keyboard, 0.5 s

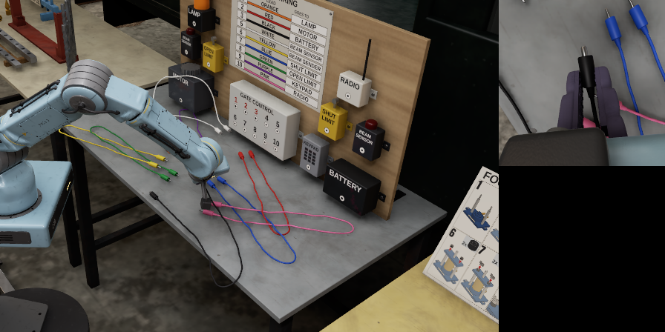R -92 933 1350, -9 78 62, 91 -19 37, 12. Base. Camera 1004, 3 55 84, 100 -5 0

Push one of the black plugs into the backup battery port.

> d112 r7 s19 i3 e25 l19 x12
